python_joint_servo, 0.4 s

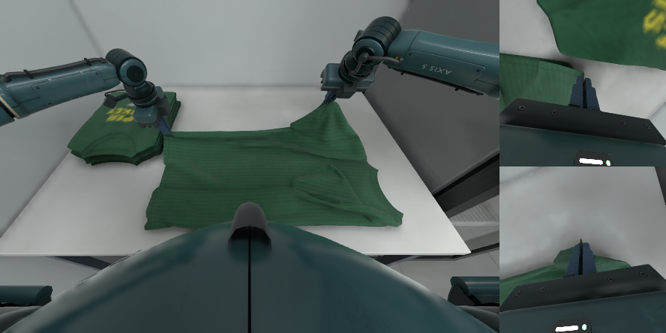R joints 95 46 -95 92 -111 69 53, 611 -242 967, 51 -3 -86, -5 -100 0, 4. L joints 88 46 -95 85 84 -76 -51, 560 266 885, 17 -1 -99, 99 -1 17, 3. Torso joints 358. Base. Head 0 52. Camera 105 0 1279, 61 0 -79, 0 -100 0
right.servo_j([1.662, 0.799, -1.661, 1.600, -1.935, 1.199, 0.933])
right.gripper.move(0.004)
left.servo_j([1.536, 0.805, -1.656, 1.477, 1.460, -1.320, -0.895])
left.gripper.move(0.003)
torso.move(0.358)
base.move(0.000, 0.000, 0.000)
head.move(-0.001, 0.909)

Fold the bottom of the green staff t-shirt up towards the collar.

right.servo_j([1.689, 0.844, -1.659, 1.690, -1.931, 1.232, 0.970])
right.gripper.move(0.000)
left.servo_j([1.537, 0.839, -1.655, 1.537, 1.444, -1.314, -0.867])
left.gripper.move(0.002)
base.move(0.000, 0.000, 0.001)
head.move(-0.001, 0.907)
